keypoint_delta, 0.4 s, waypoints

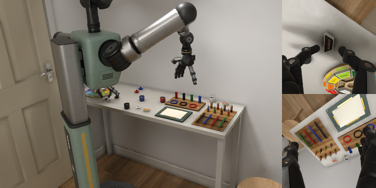R 235 523 1488, 0 100 0, -48 0 88, 126, tips 0 -75 145, 23 74 147, 0 74 147, -23 74 147. L -312 753 1857, 4 100 0, -99 4 14, 38, tips 0 29 145, 23 -103 129, 0 -27 146, -23 -97 134. Base. Camera 797, -2 38 93, 100 6 0

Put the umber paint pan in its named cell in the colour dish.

Ri500500500m500500500r500500500 L501511500508499498491500500t500495500i500500500m500505500r500494495 B500500500
